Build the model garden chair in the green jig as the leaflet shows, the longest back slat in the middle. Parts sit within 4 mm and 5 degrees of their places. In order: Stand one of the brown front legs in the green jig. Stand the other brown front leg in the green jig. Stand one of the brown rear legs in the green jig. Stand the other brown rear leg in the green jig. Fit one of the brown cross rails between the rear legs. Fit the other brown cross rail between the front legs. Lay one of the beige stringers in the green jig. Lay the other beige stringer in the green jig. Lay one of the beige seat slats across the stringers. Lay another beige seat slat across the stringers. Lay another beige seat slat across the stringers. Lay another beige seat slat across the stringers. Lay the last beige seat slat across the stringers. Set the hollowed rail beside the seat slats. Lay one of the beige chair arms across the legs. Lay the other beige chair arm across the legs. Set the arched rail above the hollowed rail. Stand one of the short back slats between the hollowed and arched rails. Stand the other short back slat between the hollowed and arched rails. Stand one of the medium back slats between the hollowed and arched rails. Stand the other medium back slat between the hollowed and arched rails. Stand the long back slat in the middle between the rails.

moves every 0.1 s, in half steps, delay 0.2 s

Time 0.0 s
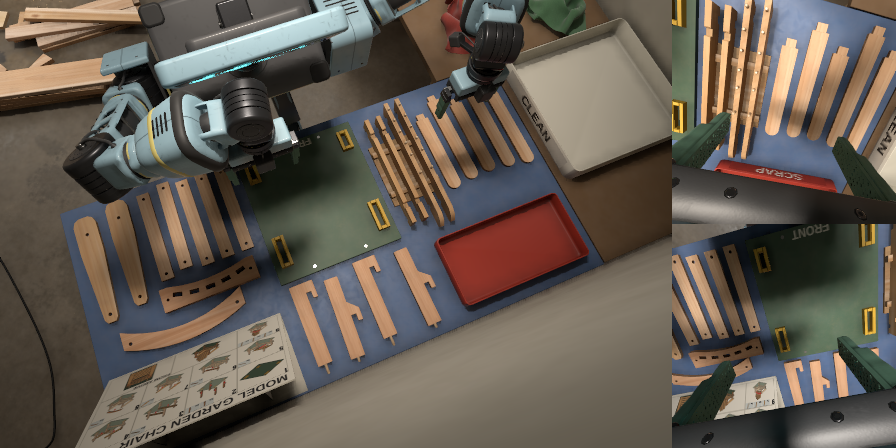C574 R476703333500600500593500537110e409684326 L584726384499600499593501537110e585691459

hold
B501503500
B502510500
B503518500
B504523500
B504525499
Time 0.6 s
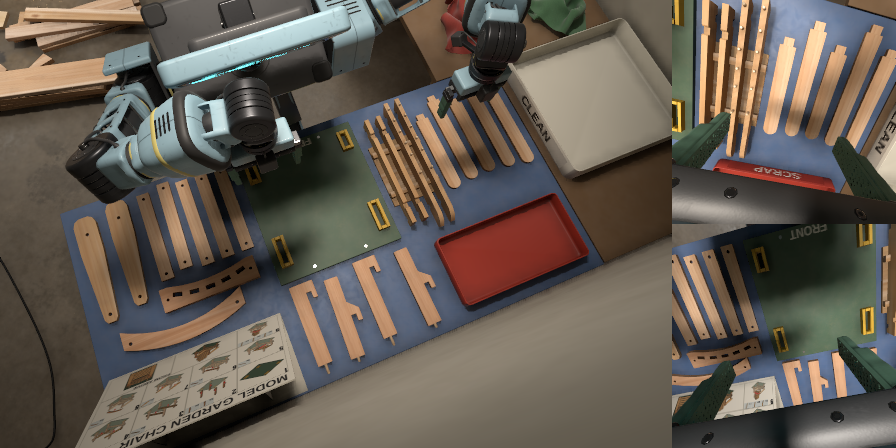C574 R478703334501600500593499537110e410684327 L586725385499600499593501537110e587691460

B504522499
B503514500
B501505500
hold
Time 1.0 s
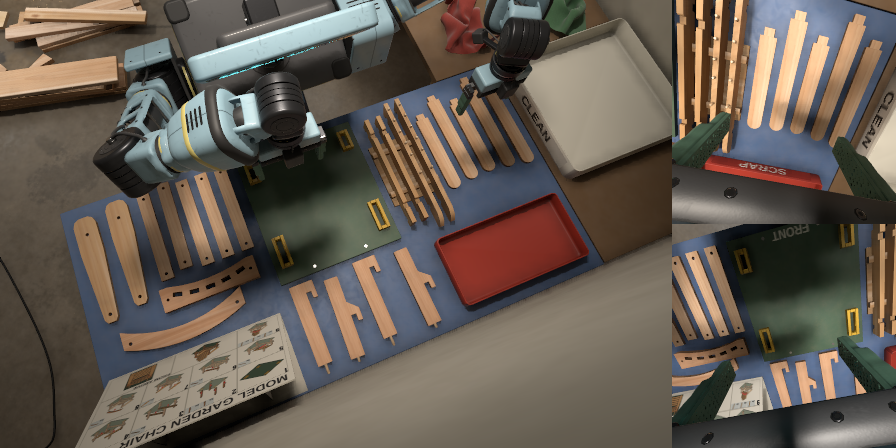C574 R489703336500600500593500537110e420684329 L597726387499600499593501537110e597691461

hold
hold
hold
hold
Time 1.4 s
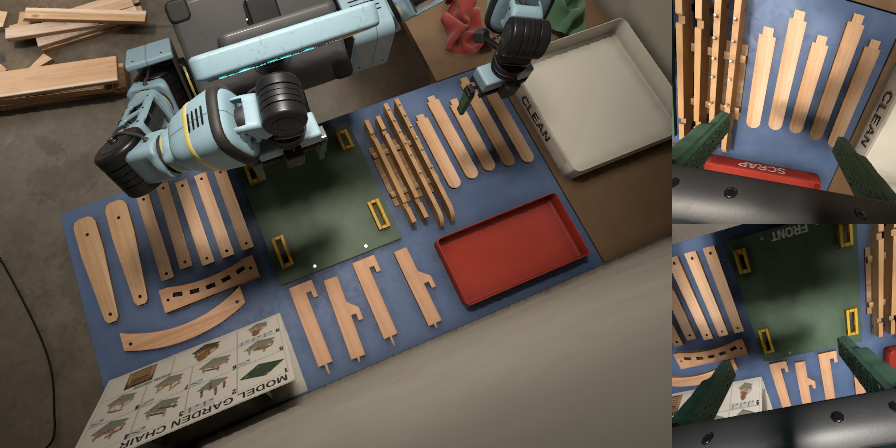C574 R489703336500600500593500537110e422684329 L596726387499600499593501537110e598691462

hold
hold
R500492500e499494502 L500492500e497492501
R499482502e500482504 L499482502e495478502
R498470504e500470506 L499470502e494464504
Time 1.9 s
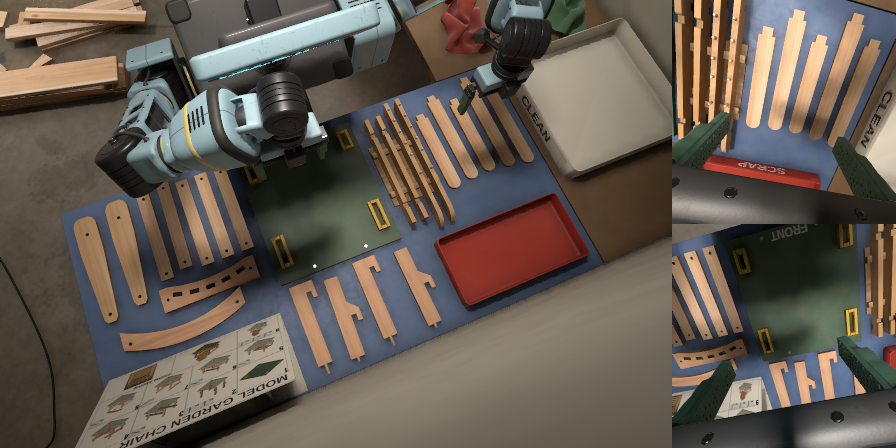C574 R489702336500600500593500537110e422684329 L597726387499600499593501537110e598691462

R499462502e500462506 L499462502e494454504
R500454500498500499500e501456509 L500454500e492448503
R500446500e501452513 L500446500498500499500e490446503
R500448500e501454513 L500448500e490448503
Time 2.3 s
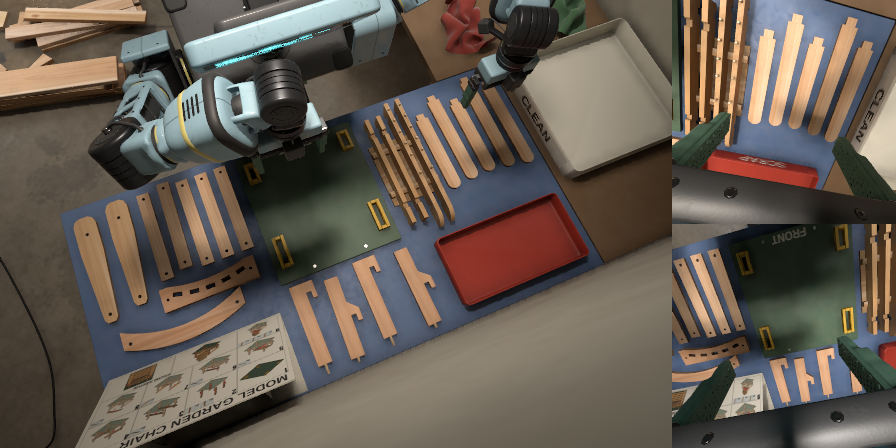C574 R489695337500600500593500537110e422678331 L597718387499600499593501537110e597684462

R502454501e500458511 L500456500e493452501
R500464500e500460506 L500464500e496458500
R500462500e498460506 L500462500e496458500
R500458500e499458508 L500458500e496454500
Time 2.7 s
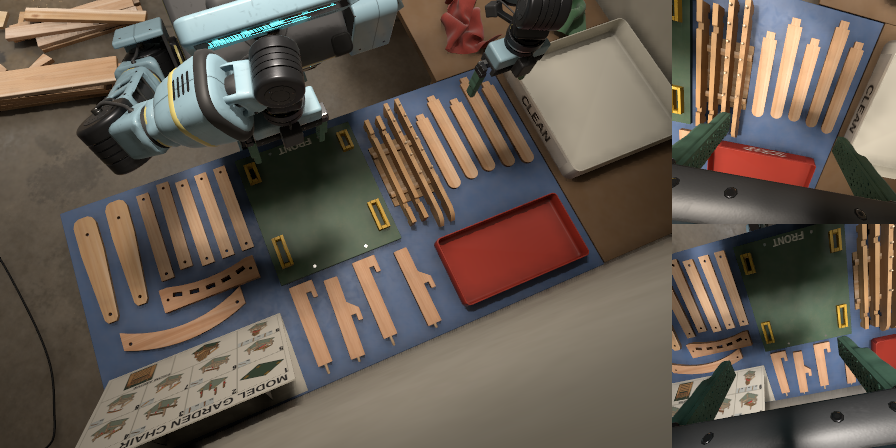C574 R489684337501600499593500537110e422668333 L596707387499600498593501537110e595672463

R500456500e499458508 L500456500e494452500
R500458500e499458508 L500458500e494454500
R500458500e499458508 L500458500e495454502
R500458500e499458508 L500458500e495454502
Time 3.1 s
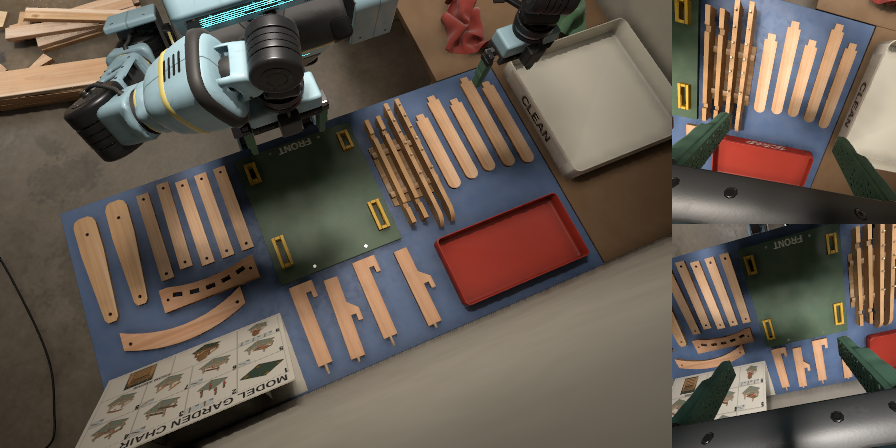C574 R489676337501600499593500537110e422658335 L597699387500600498593501537110e594662463

R499458502e499460508 L500458500e495454502
R499462502e500462506 L500462500e495456502
R500462500e500462506 L500460500e495454502
R500460500e499460508 L500460500e495452502
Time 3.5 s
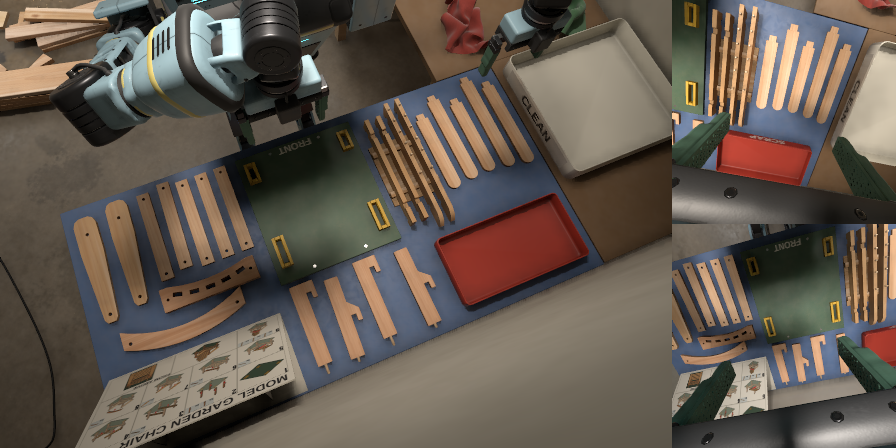C574 R489665337501600499593500537110e422649337 L596688387499600498593501537110e592652463

R500458500e499458508 L500460500e495452502
R501464498e499460508 L500464500e495452502
R502474496e498466506 L501472498e496454500
R502486496e497476503 L501484498502500501500e498464499
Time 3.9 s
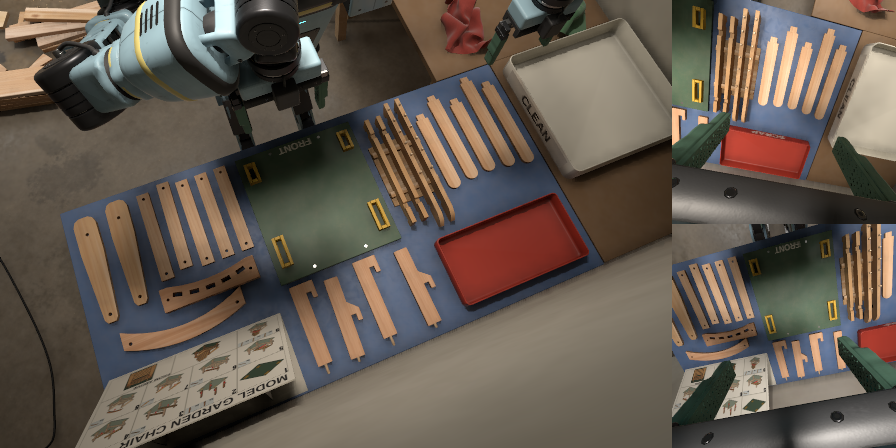C574 R489656337501600499593500537110e422640339 L596680387499600498593501537110e591642464

R502496496502500501500 L503496499
R502502496 L501502498
hold
hold
